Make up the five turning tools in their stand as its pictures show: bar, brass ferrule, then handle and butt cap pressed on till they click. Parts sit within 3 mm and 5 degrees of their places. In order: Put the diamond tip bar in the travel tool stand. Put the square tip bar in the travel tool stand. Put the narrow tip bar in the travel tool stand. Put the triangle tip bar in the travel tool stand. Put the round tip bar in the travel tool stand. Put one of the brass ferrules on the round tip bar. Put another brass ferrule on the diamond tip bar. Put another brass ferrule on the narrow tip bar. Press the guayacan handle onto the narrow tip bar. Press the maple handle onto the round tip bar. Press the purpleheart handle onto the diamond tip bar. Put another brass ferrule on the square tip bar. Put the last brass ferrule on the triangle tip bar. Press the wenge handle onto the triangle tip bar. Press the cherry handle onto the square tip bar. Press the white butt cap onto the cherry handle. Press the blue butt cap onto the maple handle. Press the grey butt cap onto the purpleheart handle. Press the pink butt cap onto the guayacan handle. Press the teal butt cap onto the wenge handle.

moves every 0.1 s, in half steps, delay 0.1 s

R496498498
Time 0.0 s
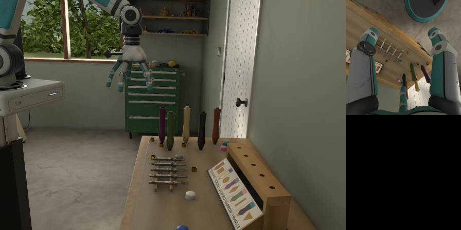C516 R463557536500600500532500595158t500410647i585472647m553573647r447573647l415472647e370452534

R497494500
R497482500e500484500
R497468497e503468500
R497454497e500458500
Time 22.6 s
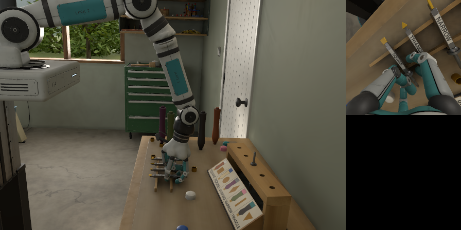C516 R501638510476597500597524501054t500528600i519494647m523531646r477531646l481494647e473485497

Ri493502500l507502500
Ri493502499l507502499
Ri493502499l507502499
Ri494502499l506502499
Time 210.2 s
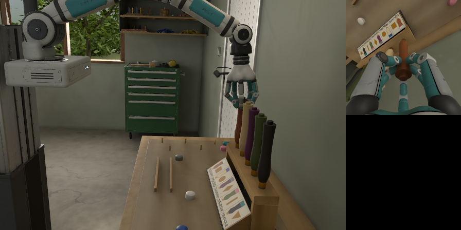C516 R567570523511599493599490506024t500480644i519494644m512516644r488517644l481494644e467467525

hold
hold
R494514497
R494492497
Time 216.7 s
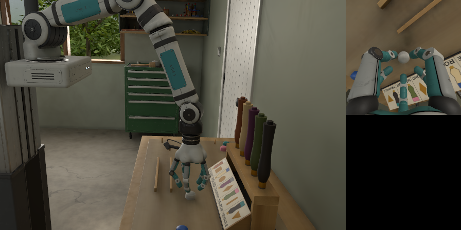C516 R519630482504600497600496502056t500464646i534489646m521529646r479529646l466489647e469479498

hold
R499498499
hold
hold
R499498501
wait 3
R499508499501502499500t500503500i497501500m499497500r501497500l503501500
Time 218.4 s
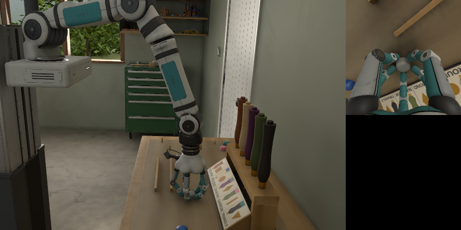C516 R520640482504600498600496501036t500474645i524492644m515521644r485521644l476492645e471487497

Rt500496502i504499502m503503502r498503502l495498502
Rt500493503i507498503m504506504r496506504l492498503
R497498500t500497501i504499502
Rt500501501i500500501m500500501r500500501l500500501
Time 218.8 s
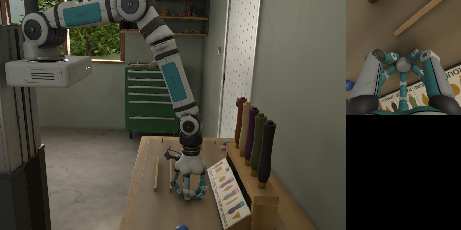C516 R520640482504600498600496501044t500470647i529491646m518524647r483524647l471491647e471487497

Rt500505500i496501500m497496500r503496500l505501500
Rt500506500i495502500m496495500r503495500
Rt500506500i495502500m496495500r503495500l505502500
Rt500504500i495502500m497496500r503496500l505502500
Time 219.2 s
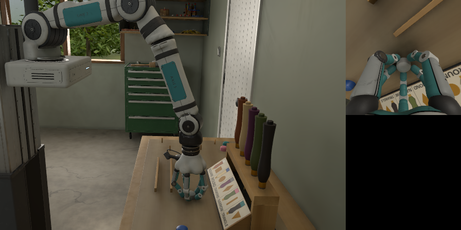C516 R520640482504600498600496501034t500476647i525492647m515521647r485520647l476492647e471487497

Rt500506497i492502496m495492496r505493496l508503496
Rt500515492i480506489m487482488r513483488l519506489
Rt500519489i475508484m484477483r516478483l524508484
Rt500516491i478507487m486480486r514481487l521507488
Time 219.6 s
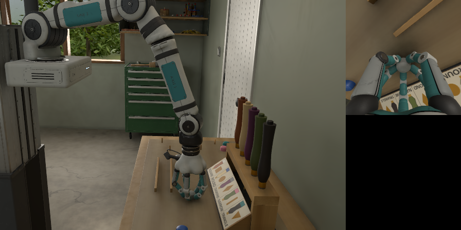C516 R520640482504600498600496501029t500478646i522493646m513519646r487518646l479493645e471487497

Rt500516491i478508487m486480486
Rt500517490i477508486m485479484r514480486l522507487
Rt500518490i476509485m484478484r515480485l522507486
hold
Rt500519489i475509484m484477483r516479484l523508485
R497488500
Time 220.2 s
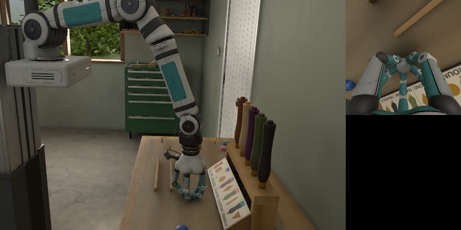C516 R520640482504600498600496501028t500478646i522493646m513519646r487518646l479493645e471487497

R497474500
R500452500
R497434500
R500416500m484476482
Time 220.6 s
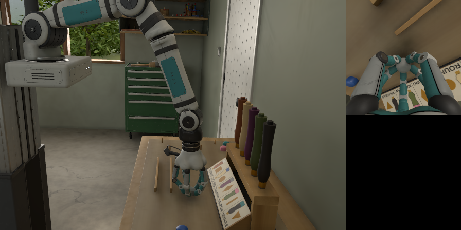C516 R520633482504600498600496501028t500478646i521493646m513519646r487518646l479493645e469479498

R497408500
R499404501
R503404503
R515404513
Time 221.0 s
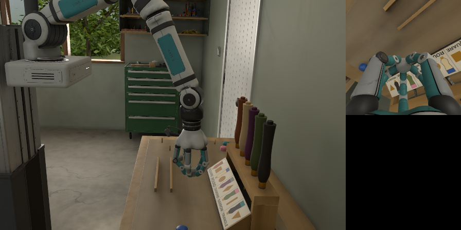C516 R520613482505600498600495501028t500478646i521493646m513519646r487518646l479493645e462464500

R529404528
R547404541501498501500
R560404553
R567406561
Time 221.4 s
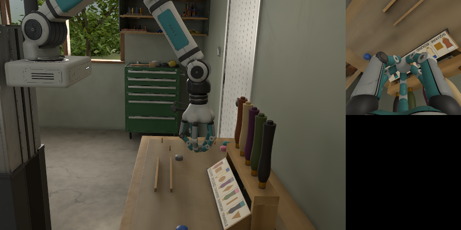C516 R528593489504600498600496502028t500478646i521493646m513519646r487518646l479493645e458455507

R570404561500498500500
R570404561
R570404561
R570404564500498500500
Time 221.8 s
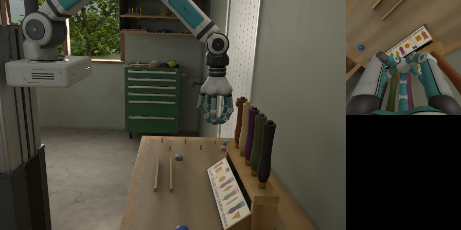C516 R543573503504600498600496503028t500478646i521493646m513519646r487518646l479493645e457452515

R568406562
R568416559
R566430556501498501500
R553464549i475510484m485475482l523507486
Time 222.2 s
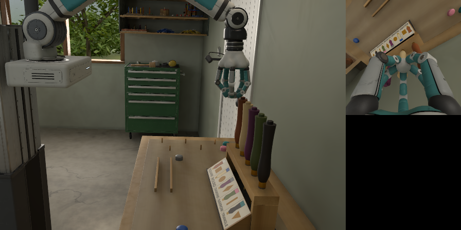C516 R558554516503600497600497504028t500478646i521493646m513519646r487518646l479493645e461457521

R538494535
R520514519
R508520506
R500514500
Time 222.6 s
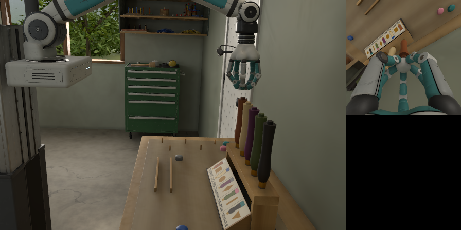C516 R566553523503600498600497505028t500478646i522493646m513518646r487518646l480493645e466464523

hold
hold
hold
hold
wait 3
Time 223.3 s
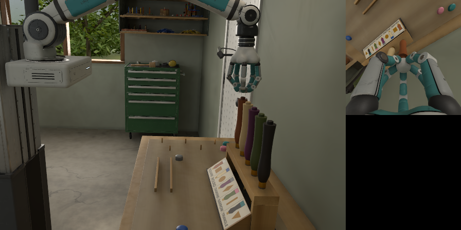C516 R566554523503600498600497505028t500478646i522493646m513518646r487518646l480493645e466464523

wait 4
R497506494501500499500
R496516493503500497500
R496520493
R497518494
R499520496
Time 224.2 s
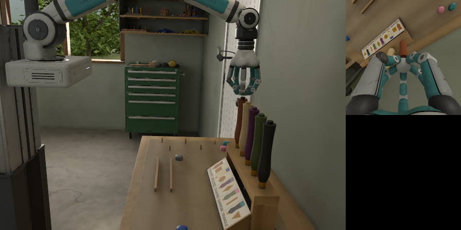C516 R566558522504600499600496505028t500478646i522493646m513518646r487518646l480493645e466465523

R497520497
R496522498t500520488m485475481l522507487
R496522498
R496530498
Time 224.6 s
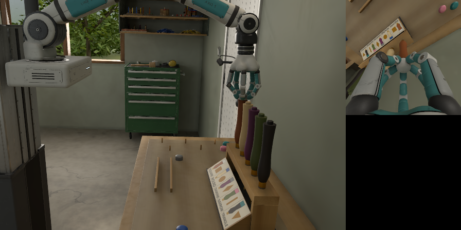C516 R566561522505600499600495505028t500478646i521493646m513518646r487518646l479493645e467466522

R497534497501500501500i473509482m483476481r517477481l526509482
Rt500521488i471509481m481474480r518475480l528509481
Rt500523486i469510478m480472477r519473477l530509479
Rt500524485i467511476m479470475r521471476l532510477
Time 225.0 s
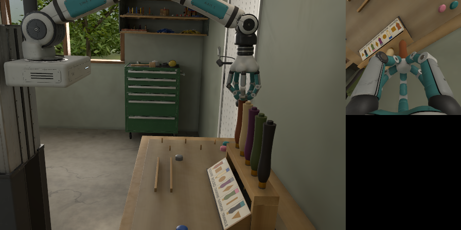C516 R567562522505600500600495505028t500479645i521493645m513519646r487518645l480494644e467467522

Rm479470474r521471475
hold
Rt500525484i467511475l532510476
R496528498m479469473r521471474l533510476
R496514498
R496498498
R496490498
R496484498
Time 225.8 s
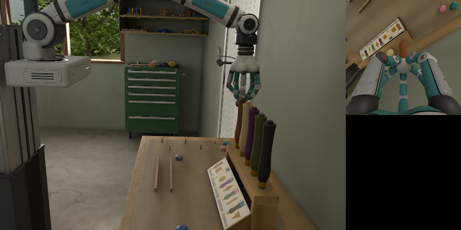C516 R567561522504600500600496505028t500479645i521493645m513519646r487518645l480494645e467467522

R494482497
hold
hold
hold
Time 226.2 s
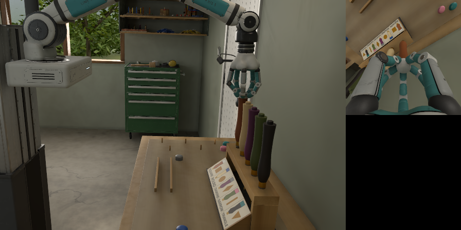C516 R566559522504600500600496505028t500479645i521493645m513519646r487518645l480493645e466465522

hold
hold
R496502498
R496508498
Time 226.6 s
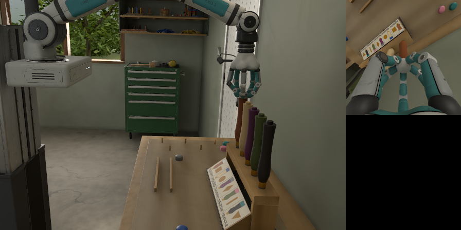C516 R566560522504600500600496505028t500479645i521493645m513519646r487518645l480493645e466465522

R499508499
R499506499
hold
R496498498
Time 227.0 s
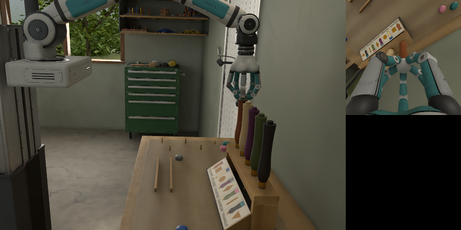C516 R566561522504600500600496505028t500479645i521493645m513519646r487518645l480493645e467466522

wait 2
Rt500513493i481506489m488483489r512484489l518506489
Rt500499500i499500500m500499500r500499500l501500500
R497500497i501500500m500501500r500501500l499500500
hold
Rt500500499i500500499m500500499r500500499
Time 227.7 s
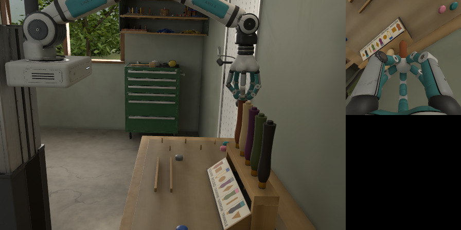C516 R566561522504600500600496505033t500477645i523493645m514521646r486520646l478493645e467466522

Rm500500499r500500499l500500499
Rt500495500i504499500m503503500r497503500l496498500
Rt500493501i506498501m504505500r496505501l493498501
Rt500493501i506498501m504504500r496505501l493498501
Rt500497501i503499501r498503501l496499501
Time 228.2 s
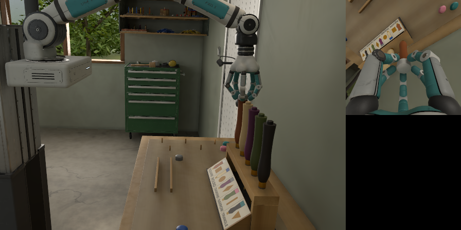C516 R566562522504600500600496505043t500470646i528491646m517525646r482524646l472491646e467466522

Rm501500501
hold
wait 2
R496488498t500496500i504499500m502503500r498503500l496499501
R497476497t500495500i505498500m503504500r497504500l495498501
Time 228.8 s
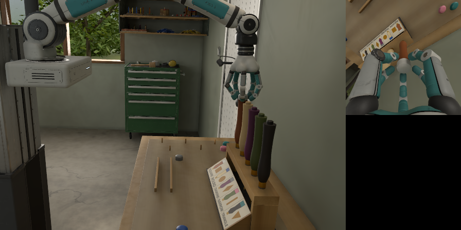C516 R566561522504600500600496505047t500469646i530491646m518525647r481525647l470490646e467466522

R495458494t500495500r498504500
R489448485
R476450468
R461468449
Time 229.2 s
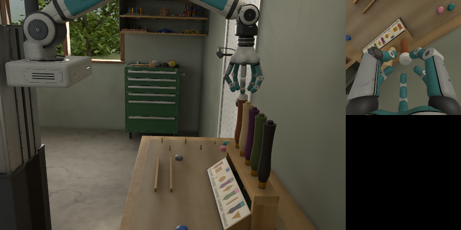C516 R564552519504600500600496505055t500464646i534489646m521529647r479529647l466489647e463460521

R445504434
R432540424
R424568421501500501500
R420580422
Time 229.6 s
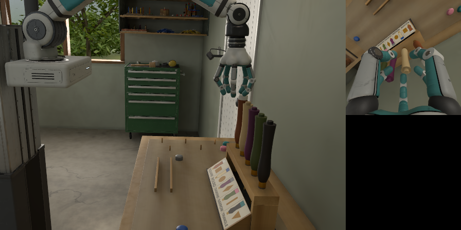C516 R551558504504600500600496505056t500464646i534489646m521529647r479529647l466489647e457452514

R418584423500502500500
R418586423500502500500
R420584422
R421586421
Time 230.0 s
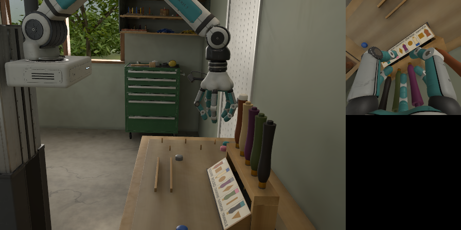C516 R534577488504600501600496504056t500464646i534489646m521529647r479529647l466489647e454451506

R424586418501502501500
R428586417
R434584411
R441584407500500500500
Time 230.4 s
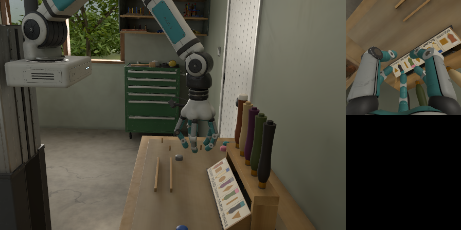C516 R519596469503600502600497503056t500464646i534489646m521529647r479529647l466489647e455457494

R453584402
R463586398
R476586397500502500500
R485584402
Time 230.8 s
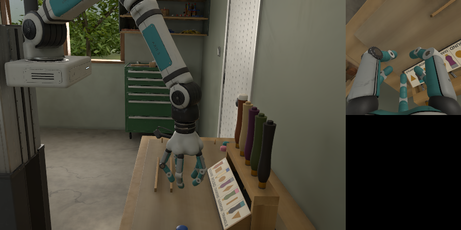C516 R511615448503600503600497502056t500464646i534489646m521529647r479529647l466489647e457471479

R495574421
R498562442499500499500
R501542469
R499524487
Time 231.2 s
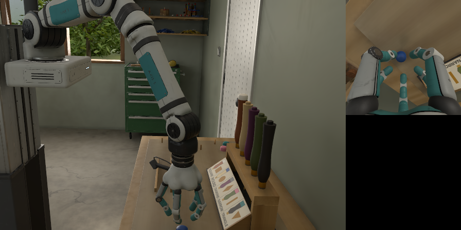C516 R511629434503600503600497502056t500464646i534489646m521529647r479529647l466489647e457487471

R499508499
R499500501
hold
hold
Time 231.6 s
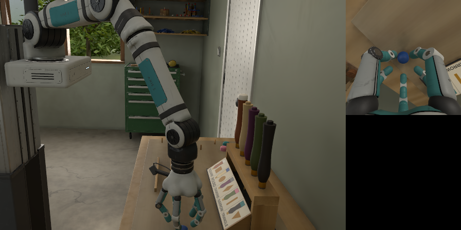C516 R511630434504600503600496502056t500464646i534489646m521529647r479529647l466489647e458488470

hold
hold
hold
R500498506
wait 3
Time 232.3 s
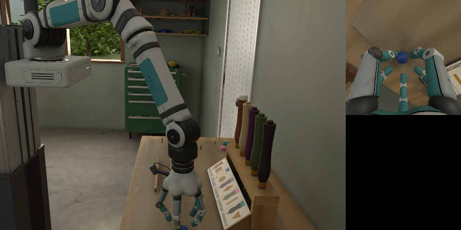C516 R511630434504600502600496502056t500464646i534489646m521529647r479529647l466489647e458488471

R499508501t500503500i497501500m498497500r502497500l504502500
R500518500500502500500t500505500i496501500m497495500r503496500l506502500
R499528501i496501500r503496500
R499530501t500502499i496501499m497496498r502496499l505501498
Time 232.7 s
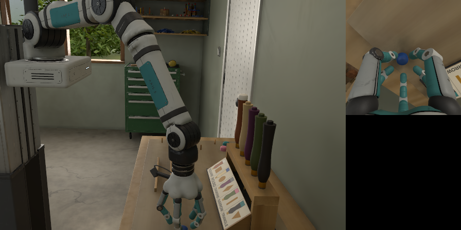C516 R511634434503600503600497501047t500468646i531490646m519525647r481526647l470491647e458491470

R499528501t500511496i484505494m490487493r510486493l516505493
R497522503t500502500i498501500m499500500r500499500l499500500
R499514501t500505498i493503497m495494497r505494497l507503497
R499506501t500496502i506498503m505507503r496506503l492497503
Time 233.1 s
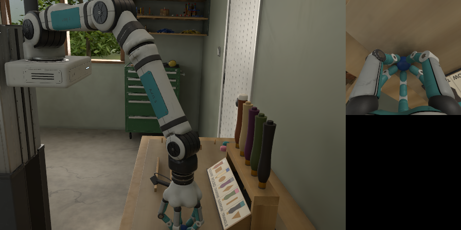C516 R511639434503600503600497501034t500473645i524492644m514520644r485520644l477493645e459496470

Rm504505502
Ri506498503m505506503r496505503l493498503
Ri503499501m502502501l497499501
Ri501500500r499501500
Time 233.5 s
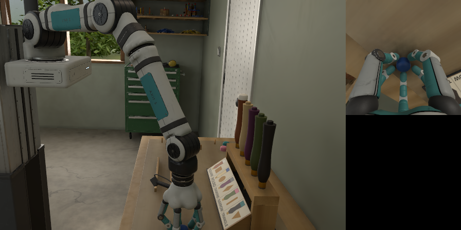C516 R511640434503600503600497501044t500471646i529491647m518525647r482524647l471491647e459496470

Rt500501501i498501500m499499500r501498500l502501500
Rt500504501i495502500m497496500r503496500l505502500
Rt500505500
Rt500506500i495502500m497496500r503496500l505502500
Rt500505500i495501500m497496500r503496500l505501500
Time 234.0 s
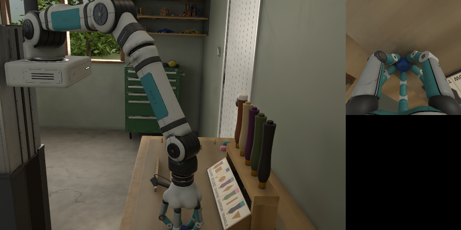C516 R511640434503600503600497501035t500475647i524492647m515521647r485520647l476492647e459496470

Rt500504499i495501498m497496498r503496498l505501498
Rt500512493i483505490m490486491r511485490l517505491
Rt500520488i473509482m484477483r517477482l526509483
Rt500517490i477508486m486481486r515480485l523508486
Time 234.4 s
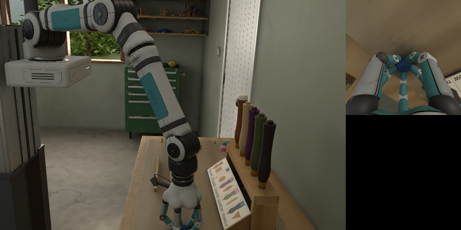C516 R511640434503600503600497501029t500478646i521493646m514518645r487518646l479493646e459496470

Rt500518490i476508485m485480486r516478484l525508485
Rt500520488i473509482m484478483r517476481l527508482
Rm483477483r517475481
hold
Ri472509481m483477482r518475480l528509481
R499490501
R498476504
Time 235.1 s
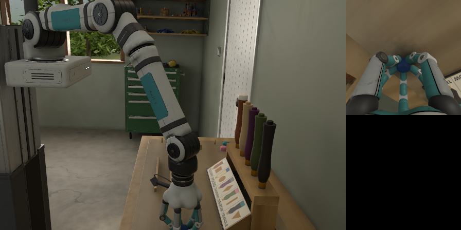C516 R511639434503600503600497501028t500478646i521493645m513518645r487518646l479493646e459496470

R501454516501498501500
R504434531504498504500t500521487r517474480
R514418553507496507500
R520410572507496510500
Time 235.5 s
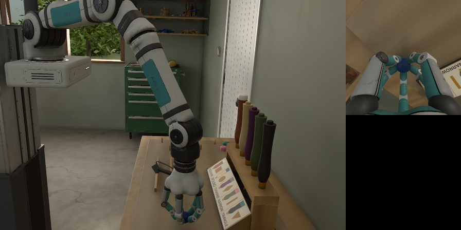C516 R513627441501600505600499503028t500479646i521493645m513518645r487518646l479493646e459485474

R528408586507494510500i472510481m482476481r518474479l529509480
R533408592505492509500
R539406592504492507500r518473479
R542406589503492506500
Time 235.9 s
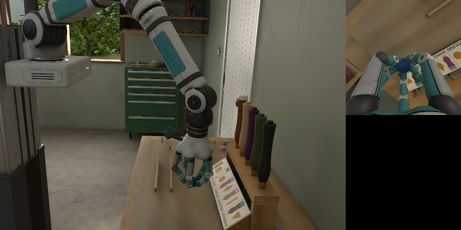C516 R520607459494600508600505508028t500479645i521494645m513518645r487518646l479493646e460471486

R548406587500492503500
R552408583500492500500
R556406579499494499500
R561406575499494499500
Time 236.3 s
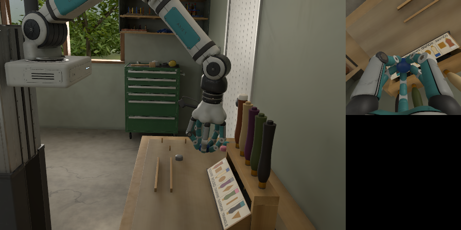C516 R531587477493600507599506513028t500479646i521494645m513518645r487518646l479493646e460461498

R567406572499494496500
R570408566499496493500
R571408562498498491500
R574410557498498491500
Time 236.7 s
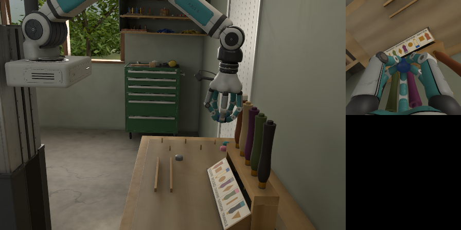C516 R546568492497600505599502516028t500479646i521494645m513518645r487518646l479493646e460457507

R579412553499500490500
R576422547500502492500
R561452536500502494500
R546484523499500496500
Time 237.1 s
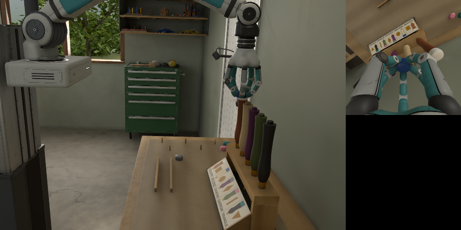C516 R563552502502600504599497516028t500479646i521494645m513518645r487518646l479493646e464462513

R526506511
R510514505
R500510500
hold
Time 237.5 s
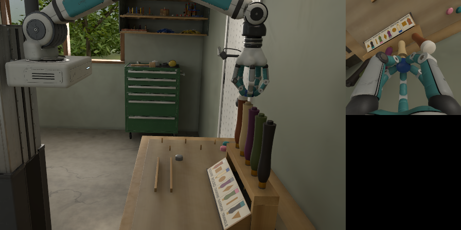C516 R567554504503600503599496516028t500479646i521494645m513518645r487518646l479493646e466466513

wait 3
Ri472509481r518473478l529510480
hold
R497498497
hold
hold
R496498498
